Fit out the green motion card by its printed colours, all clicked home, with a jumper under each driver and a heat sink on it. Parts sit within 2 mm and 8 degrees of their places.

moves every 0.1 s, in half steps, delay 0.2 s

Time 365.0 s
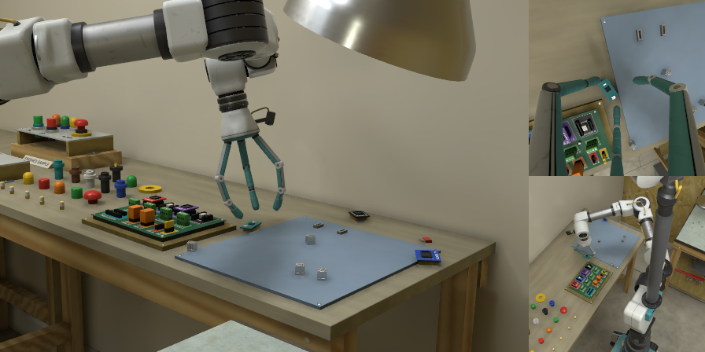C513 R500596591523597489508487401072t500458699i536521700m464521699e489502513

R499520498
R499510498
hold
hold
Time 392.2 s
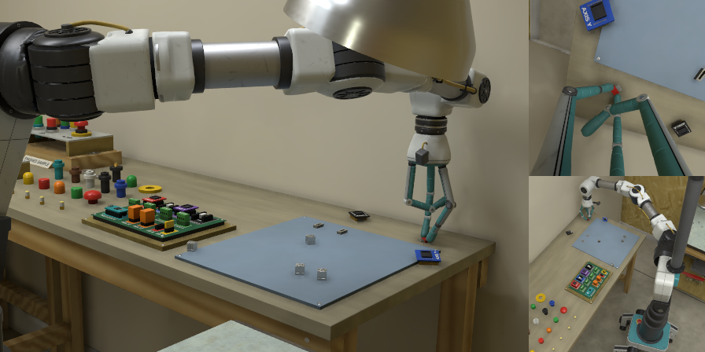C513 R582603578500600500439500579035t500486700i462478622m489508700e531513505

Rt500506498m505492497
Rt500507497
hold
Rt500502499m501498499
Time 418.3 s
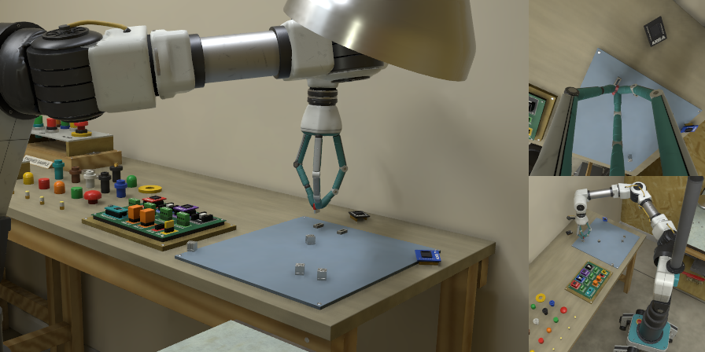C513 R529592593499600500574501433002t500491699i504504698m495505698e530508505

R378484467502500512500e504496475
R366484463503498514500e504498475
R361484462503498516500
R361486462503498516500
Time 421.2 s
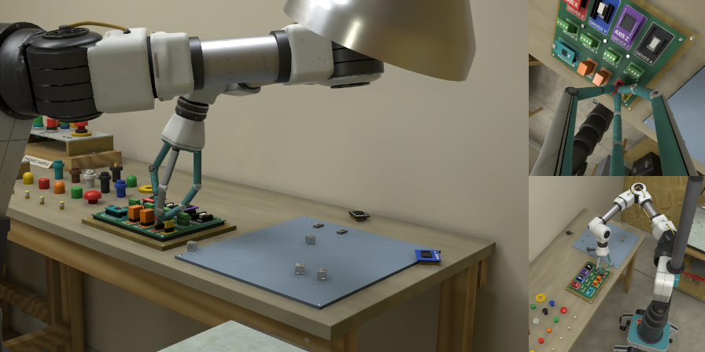C513 R454594575473596506572524435002t500491699i504504699m495505698e531510504

R497500499501500496500
R498498501499500492500
R498498501498502488500
R496496501497502484500
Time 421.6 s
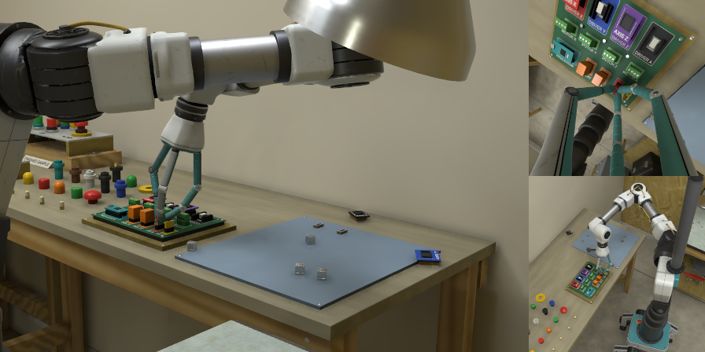C513 R454594575475597506572523435002t500491699i504504699m495505698e530510505

R492496501495502480500
R490496501495502474500
R488498502494502472500i486490493e472460565
R488498502494500472500e471462563
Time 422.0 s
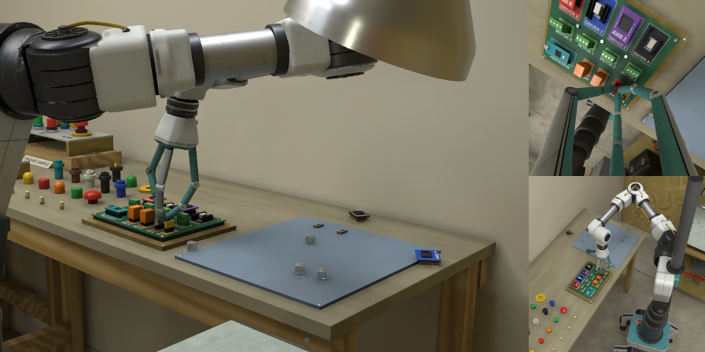C513 R454594575486599503573513433002t500491698i504504699m495505698e528506513

R487500500496500478500
R489500500497500486500
hold
hold
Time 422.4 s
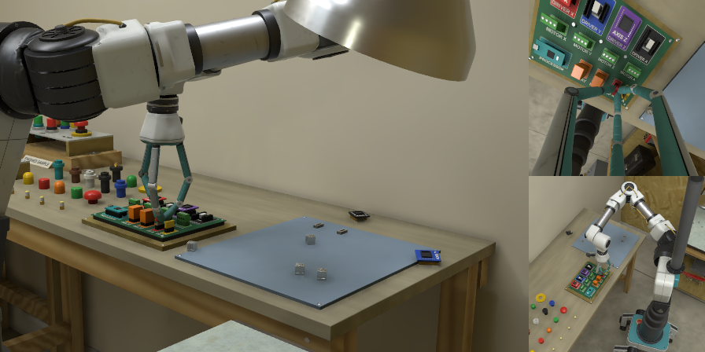C513 R453594576500600501574501433002t500491698i504505699m495505698e523500524

hold
Rt500523491i474482485m525483486
R496502499t500536482i459473471m540475473
R496504499t500540479i454471466m545472468
R496506499
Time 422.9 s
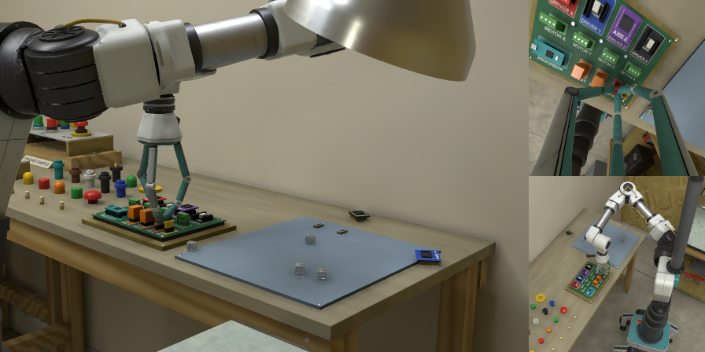C513 R453594576500600500574500433001t500491698i503504698m496505698e522500525

R496506499t500538480
R496508499
hold
hold
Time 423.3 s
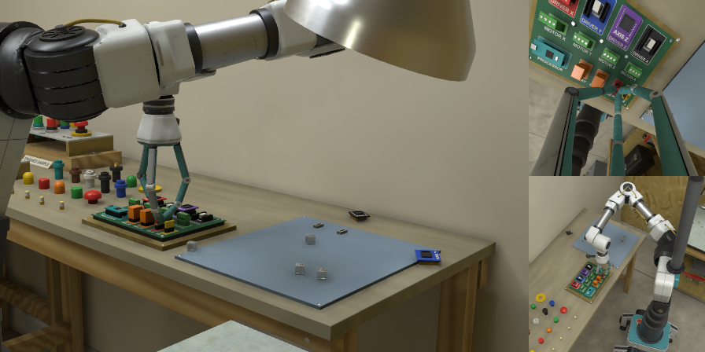C513 R453595576500600501574500433000t500493697i503505698m496505697e522500525

R496506499
hold
hold
R496508499
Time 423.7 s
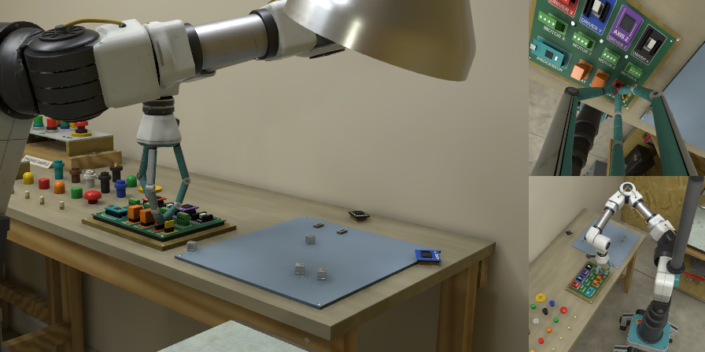C513 R453595576500600501574500433000t500493697i503505698m496505697e522501525

R496512499
R496514499
R494516500
hold
hold
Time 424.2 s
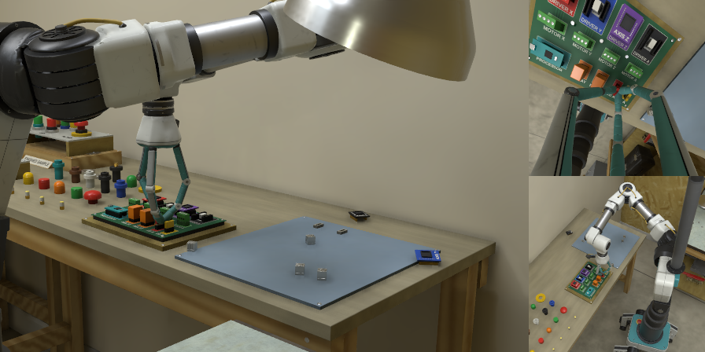C513 R453596576500600501574500433000t500494697i503506698m497506697e522501526

R496506499t500528487i464476477m534477479
R497500499t500510496i487491494m513492494
R497498499t500499500i500500501m500500501
R497496499t500499500i501500500m499500500
Rt500499500i501500500m499500500
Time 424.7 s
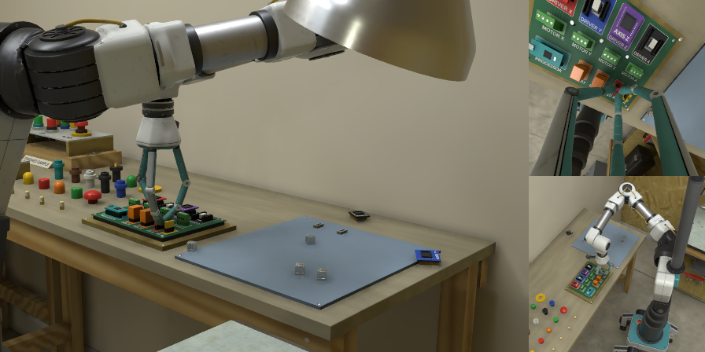C513 R453596576500600500574500433002t500493697i504506699m496506698e522501526

Rt500499500i501500499m499500499
Rt500497499i502501499m498501499
Ri502501499
R498496501t500499500m498501500
Rt500502500m499500500
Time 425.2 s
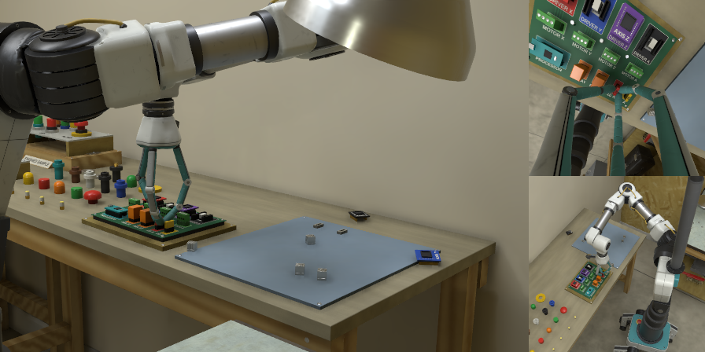C513 R453596576500600500574500433009t500489697i506508699m493508697e522501525

hold
hold
hold
R503494497500504500500t500492502i509503501m493503501
R513488493500508500500t500485503i515506501m486505502
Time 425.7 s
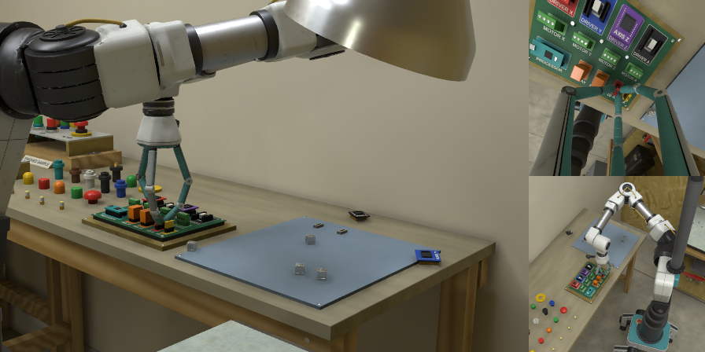C513 R453596576500600500574500433009t500490696i507509698m492509697e522501525

R542470487500520500500t500480502i518507501m482507502
R573452478500534500500t500483501i515507500m484507501
R606430471498550501500i509504500e538488374
R630418465497560499500e537492358
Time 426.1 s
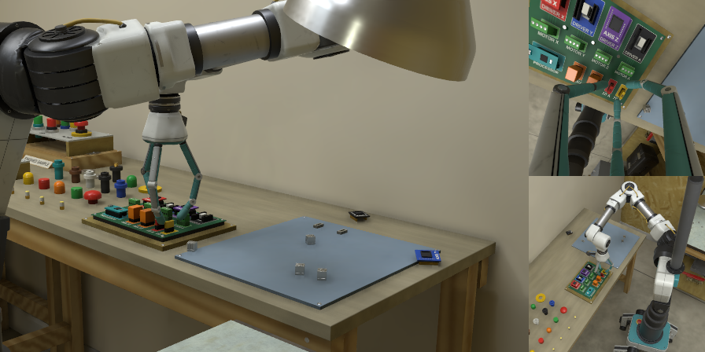C513 R460592574500600500566500425050t500468699i527516699m473516699e525500517

R644418462497566499500e527496355
R647428459497568499500t500499500i501500500
R647450459497568499500
R647476461497568499500
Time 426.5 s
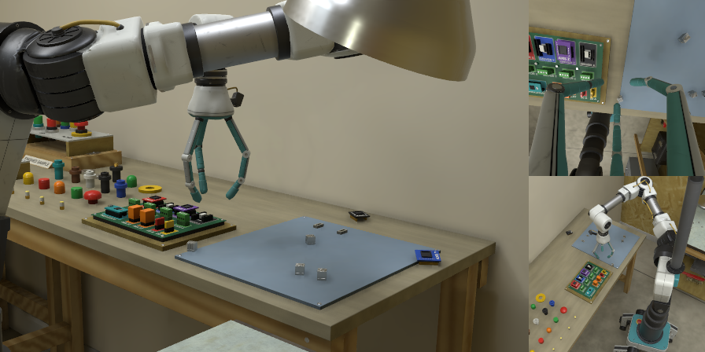C513 R485578567499600500533500406059t500464699i531518699m469518699e531499492

R648502462499568496500
R647522461499568496500
R647534459499568496500e494534430
R649538458497568497500
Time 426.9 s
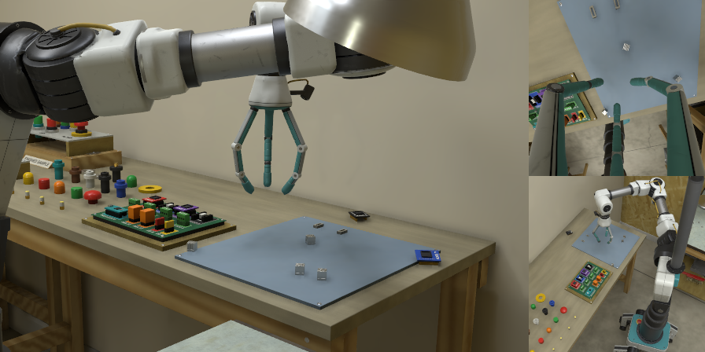C513 R512577560499600499491499400059t500464699i531518699m469518699e531506474

R649538460499568496500
R649538460499568496500
R647538461499568496500
R647538461499568496500
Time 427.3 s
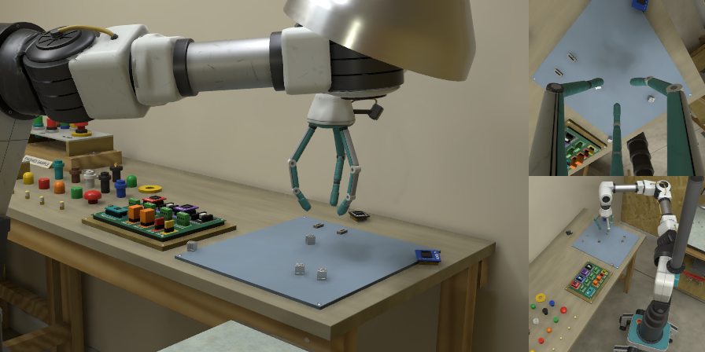C513 R539584553499600498450498413059t500464699i531518699m469518699e530511465

R640536463498566494500e504506505
R630532465498560494500e503500514
R606524471499550496500e502500518
R581518478501538496500e505500520
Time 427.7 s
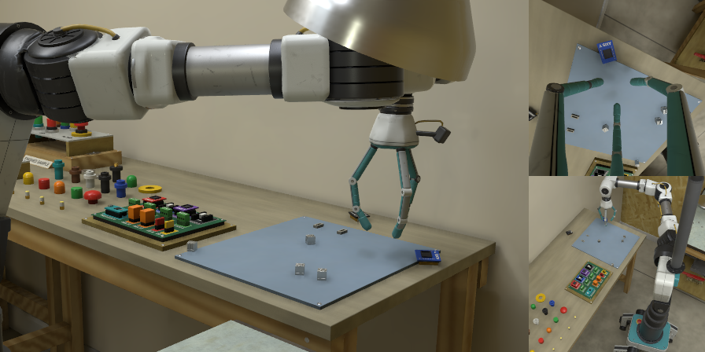C513 R565591546499600497420498440059t500464699i531518699m469518699e530513465

R550512485501524496500
R525504491501512497500
R507500495499504498500
hold
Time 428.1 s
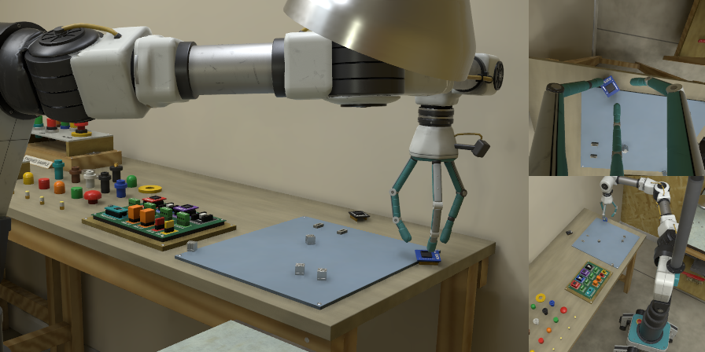C513 R576594542500600497410499456059t500464699i531518699m469518699e531513467

hold
hold
hold
hold
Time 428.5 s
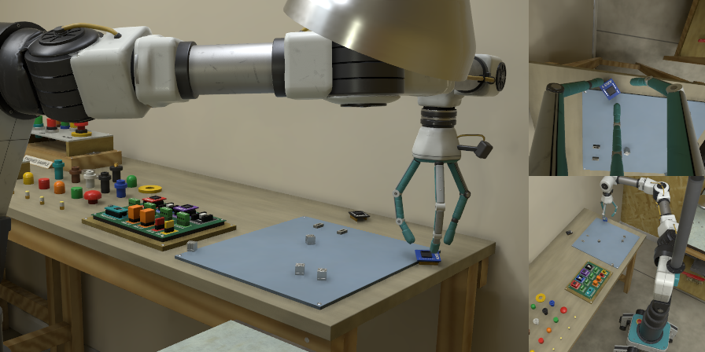C513 R577594542500600497410499456059t500464699i531518699m469518699e531513467

R496500501
R497506503501500502500
R496518501
R496528501
R496528499
R497524499
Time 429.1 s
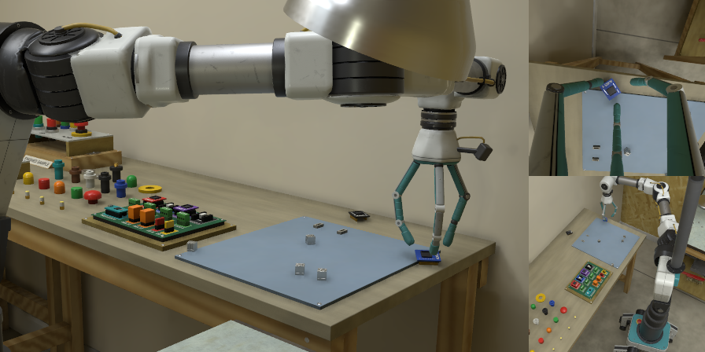C513 R577597543499600497410498456059t500464699i531518699m469518699e531513468

R497514499
R497508499
hold
hold
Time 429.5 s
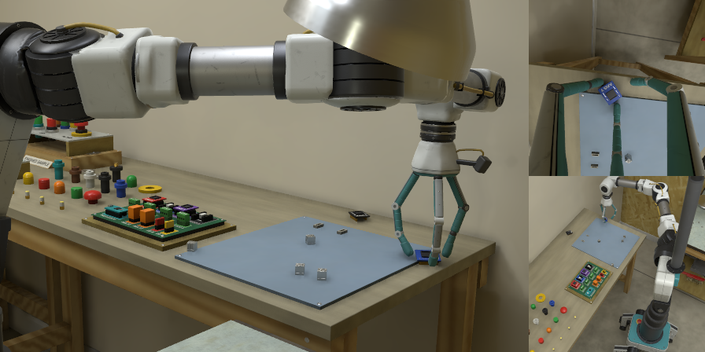C513 R577601543499600497410498456059t500464699i531518699m469518699e531514469

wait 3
Rt500506500m506496500
hold
Rt500506500m506497500
Rm504498500
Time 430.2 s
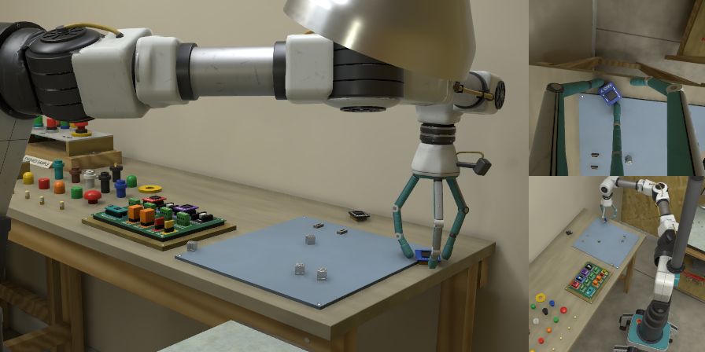C513 R577602543499600497410498456054t500467699i531518699m472516699e531514469

Rt500504500m506496500
Rt500505499m505495499
Rt500506499m506493499
Rt500506499m506492498
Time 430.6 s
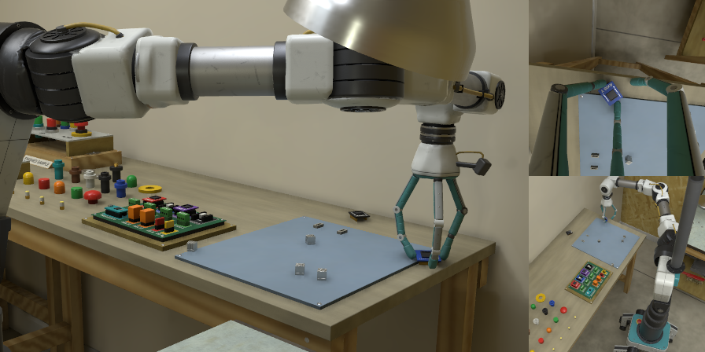C513 R577602543499600497410498456050t500470700i531518699m476516700e531514469

Rt500506499m505491498
Rt500507499m505490498
hold
hold
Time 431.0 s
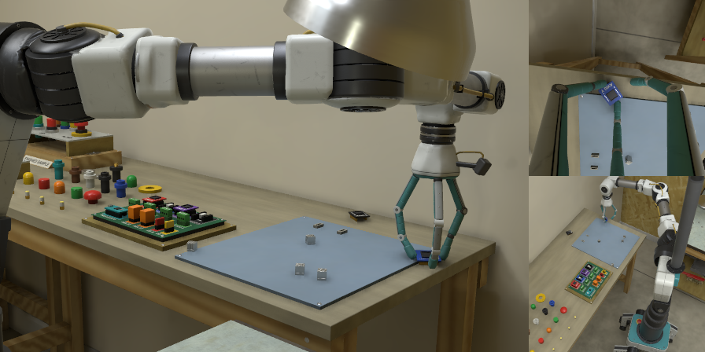C513 R577602543499600497410498456050t500471700i531518699m475515700e531514469

R497494499
R497490499
R497482499
R496476499
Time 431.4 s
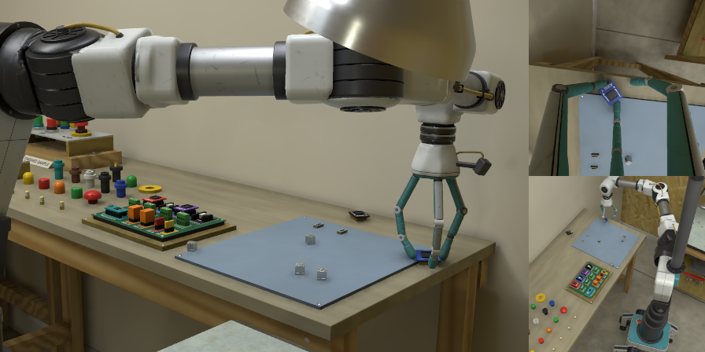C513 R577601543499600497410498456050t500471700i531518699m475514700e531514469

R496472499
R496474501
R497480499
R497486499
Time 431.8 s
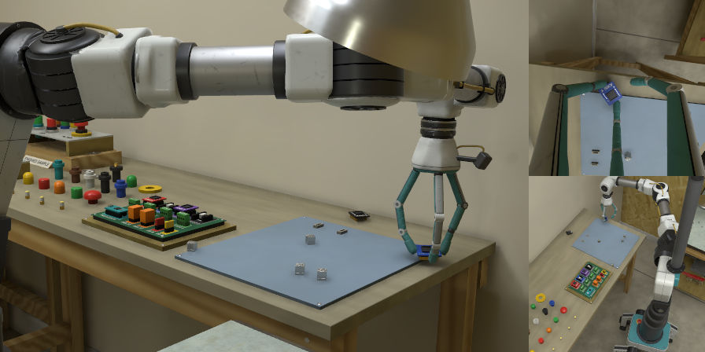C513 R577598543499600497410498456050t500471700i531518699m475514700e531514468

hold
hold
hold
hold
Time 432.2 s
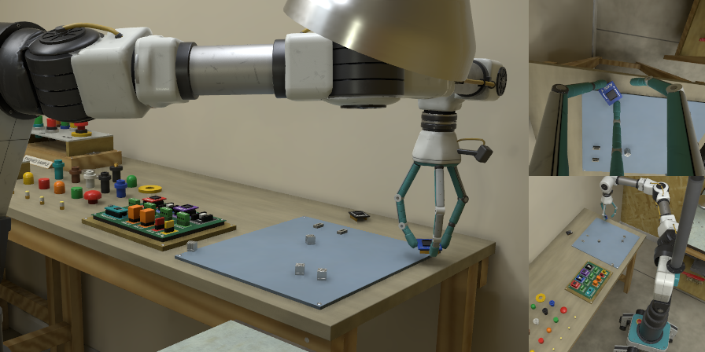C513 R577596543499600497410498456050t500471700i531518699m475514700e531513468

hold
R496486499
R496474499
R492454501500496500500
R483446506500488500500
R462452518503468501500
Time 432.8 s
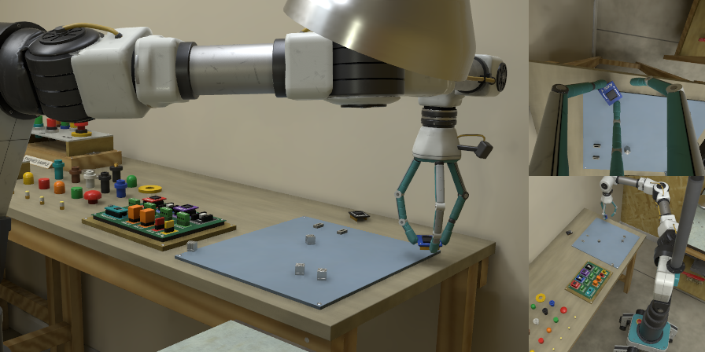C513 R577593543499600497410498456050t500471700i531518699m475514700e531513468

R439470530503448503500
R414486543504424505500e501494504
R398494553506408504500e503494509
R385496560508396504500e502494512
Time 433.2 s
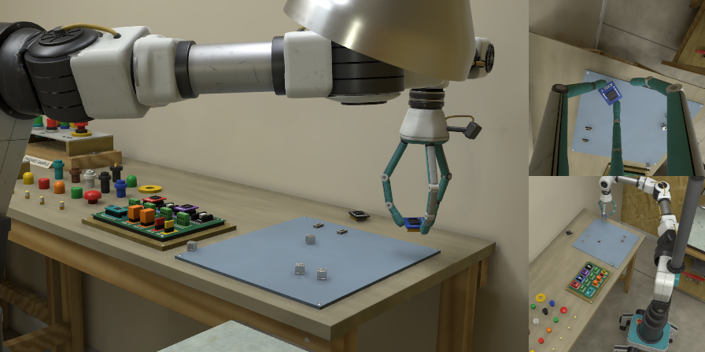C513 R568587548499600498426498432050t500471700i531518699m475514700e531512467

R382498561510394505500e504498518
R382498561510394505500e504496522
R383498560510394503500e504492528
R382496561511392500500
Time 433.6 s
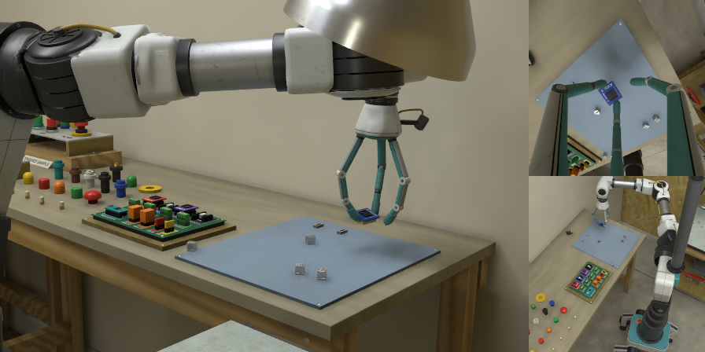C513 R547587559497600502482501402050t500471700i531518699m475514700e531510470

R382496561513392500500
R382498561513394500500
R383498560515394499500
R382498561515394499500e502490552
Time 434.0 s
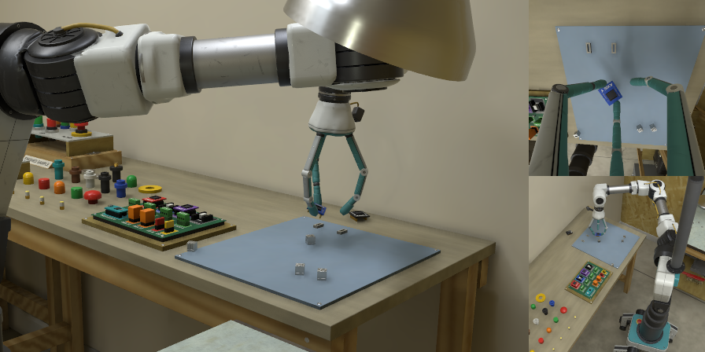C513 R527587571494600506547508412050t500471700i531518699m475514700e532509478

R382498561516394497500e498490556
R381498559515394495500e497488563
R383498558517394494500e494490568
R383496560517394494500
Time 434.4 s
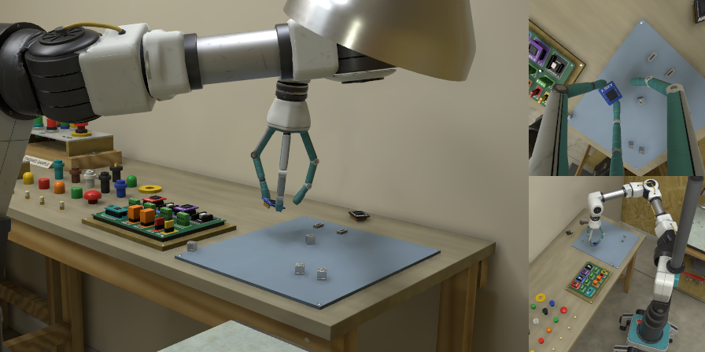C513 R506587582492599510591511460050t500471700i531518699m475514700e532506489

R382496561518394491500
R382498561518394491500
R382498561519394489500
R383498560519396489500e477496585
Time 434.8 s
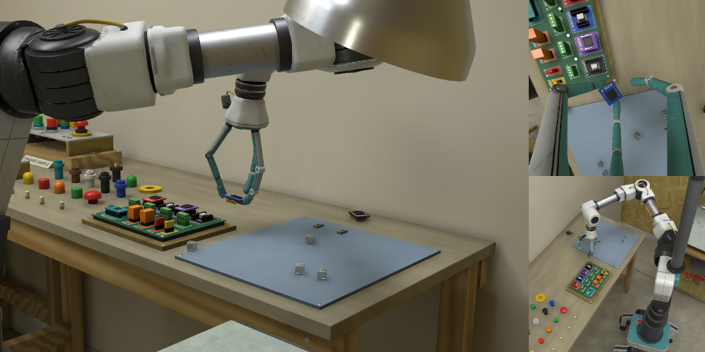C513 R485587594489598514596507526050t500471700i531518699m475514700e530505504

R383498560521396488500
R388498556521400486500
R396498554519408487500
R415500543516424490500
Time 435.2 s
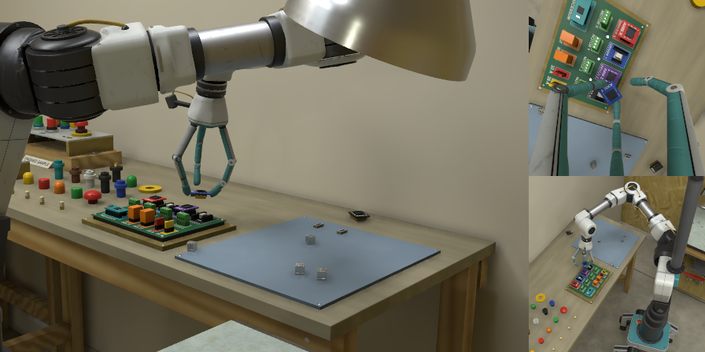C513 R465587605487598517561494579050t500471700i531518699m475514700e525504521

R434506534513442493500
R460520518509464495500
R476530511508480497500e493510515
R490530501504492499500e499512504
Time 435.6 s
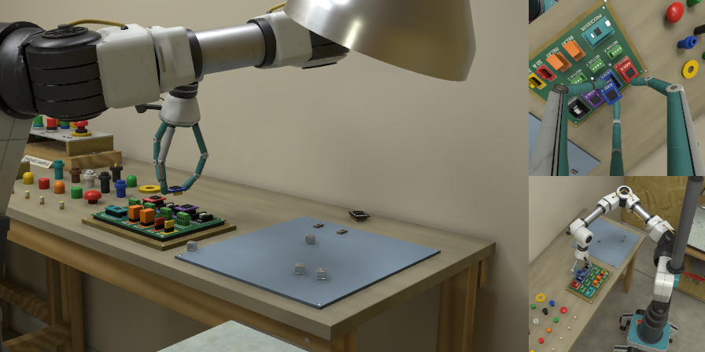C513 R452588612485597519526485595050t500471700i531518699m475514700e520506531

R496522499
hold
hold
hold
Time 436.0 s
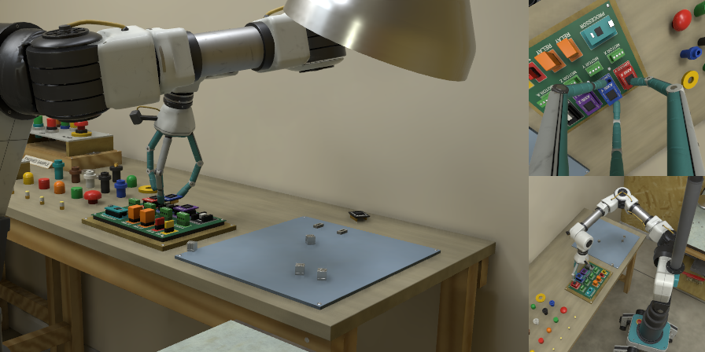C513 R451593613485597520522483596050t500471700i531518699m475514700e520507532

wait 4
R496498499
R495500498
R495502498
hold
R497502499
R497502499
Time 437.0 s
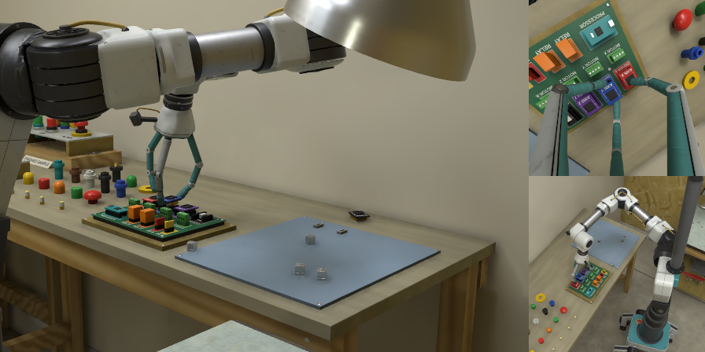C513 R451593613485597520522483596050t500471700i531518699m475514700e520507533

hold
hold
hold
hold
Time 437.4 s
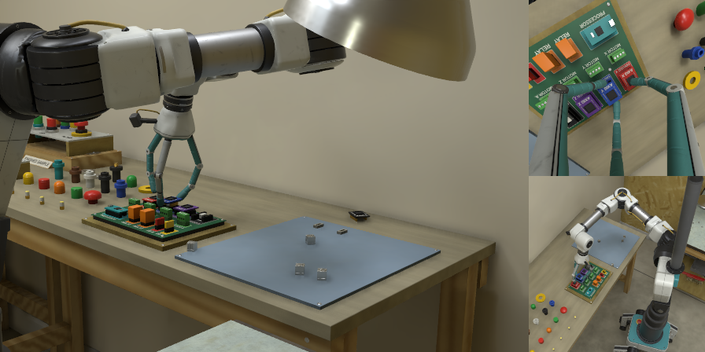C513 R451594613485597520522483596050t500471700i531518699m475514700e520508533

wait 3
Rt500500499m501499500
Rt500499500m500500501
Ri501501500m499500500
Rt500499500i502501500m499500499
R497496499t500498500i503502500m498500499
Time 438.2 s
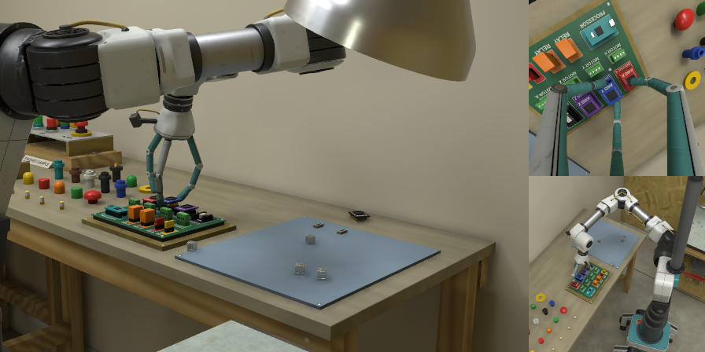C513 R451594613485597520522483596052t500469700i531518699m474516701e520508533

R497494499t500497500i503502500m497501500
R497486499t500495500i503502500m494503500
R497482499i501500500m496503500
R497482499497504499500i499499500m498501499
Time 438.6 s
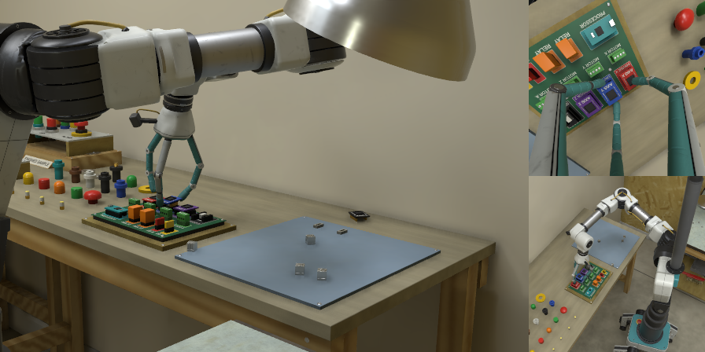C513 R451593613485597520522483596060t500466700i535520699m470517700e520507532

R497488499496510499500i497498500
R500492500488524496500i496498500
R499494498481538494500
R501494497473550490500i499499500
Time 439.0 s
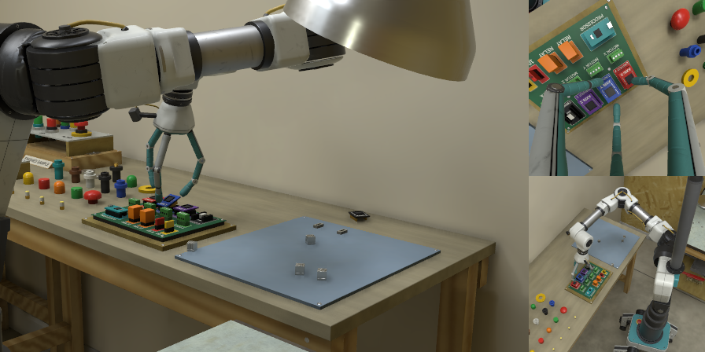C513 R451591612486597518528486595061t500464700i533519699m468518699e519506534

R501496497473556488500
R501496497476552487500e464476542
R501496496481544490500
R499496498488530491500
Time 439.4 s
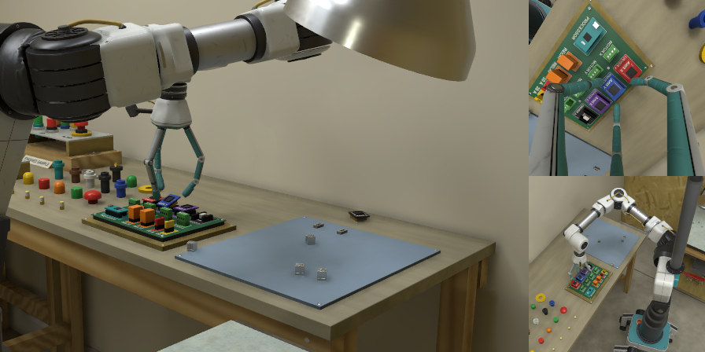C513 R452591611496600505556498583060t500464700i532518699m468518699e513502542

R499498498494516496500
R499500498497506497500
R499498498
hold
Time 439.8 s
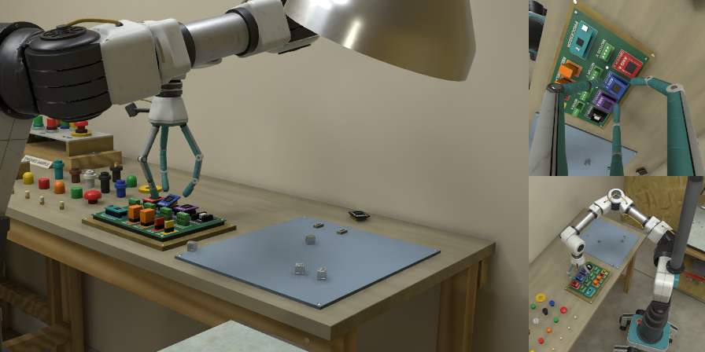C513 R453591611500600500567500574060t500464700i532518699m468518699e510500545

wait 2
Rt500506500i495498500m505498500
Rt500512500i490495500m510495500
Rt500512500i490494500m510494500
Rt500512500i490494500m510494500
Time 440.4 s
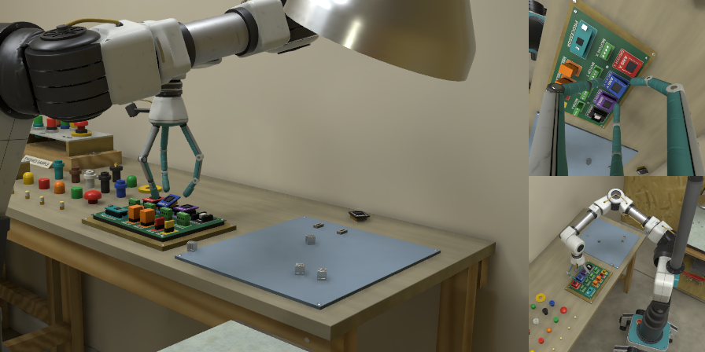C513 R453591611500600500567500574053t500468700i529517699m471517699e510500545

Rt500506500i496498500m504498500
Rt500504500i496498500m504498500
Rt500504499i495497499m505497499
Rt500515494i482489493m518489493
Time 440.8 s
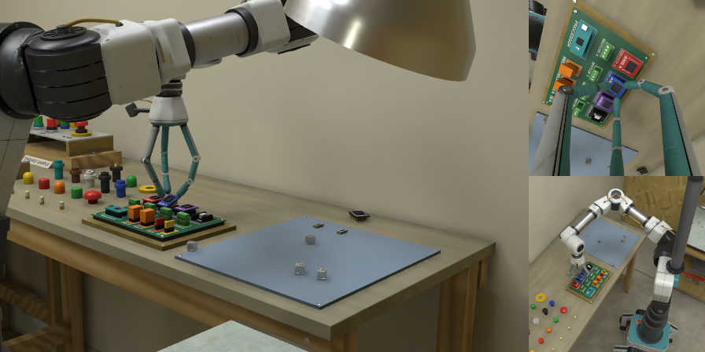C513 R453591611500600500567500574028t500481700i518511699m482511699e510500545

Rt500501500i499499500m501499500
Rt500495502
Rt500492503m492505504
hold
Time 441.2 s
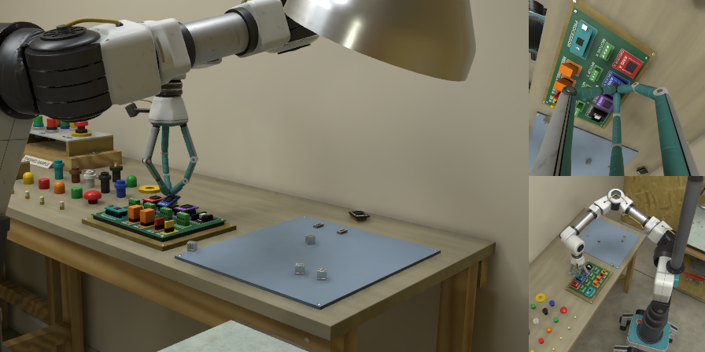C513 R453591611500600500567500574011t500488698i510506697m490506697e510500545

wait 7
R497500499
R497504499
R497510499
R497514499
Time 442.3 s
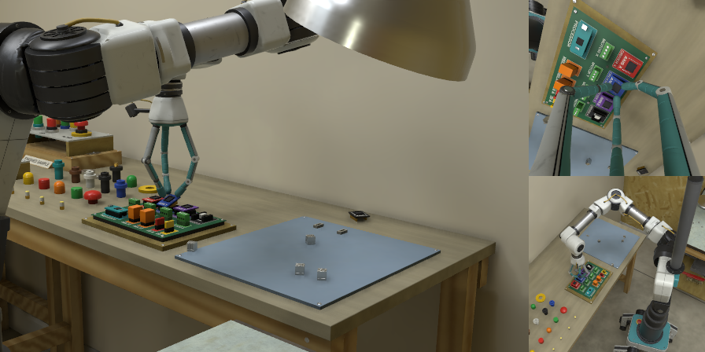C513 R453591611500600500567500574021t500483699i515508699m485509700e510500545

R497518499
R497518499
R497520499
R498522501i501501501
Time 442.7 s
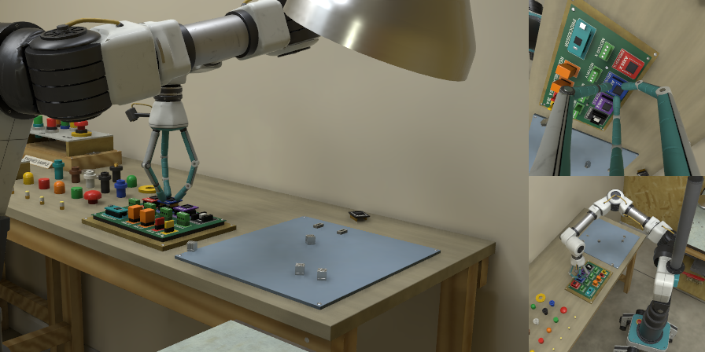C513 R453593610500600500567500574021t500483699i515508699m485508699e510501545

R498522501
R498520501t500501500i500501501m502500500
Rt500506498i493497498m509496497
R498516501t500512496i487493495m515492495
